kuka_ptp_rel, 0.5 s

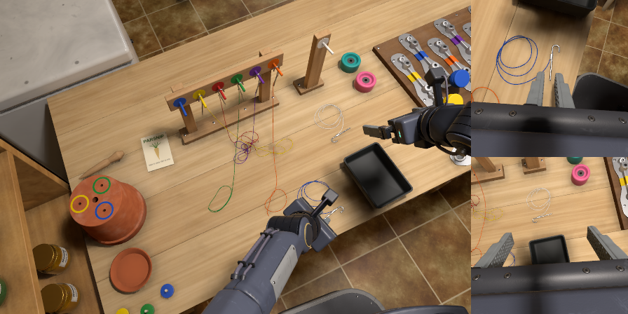R joints 18 13 36 103 131 -45 38, 530 -200 205, 57 0 -82, 0 -100 -1, 110. L joints -2 31 21 118 -6 19 130, 416 -7 49, 17 -53 -83, -95 -31 0, 15. Torso joints 420. Camera 276 213 879, 40 -9 -91, -33 -94 -6

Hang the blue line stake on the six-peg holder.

L: PTP_REL {A1 -3.73, A2 5.09, A3 -3.14, A4 -0.79, A5 -0.92, A6 -4.68, A7 1.23}
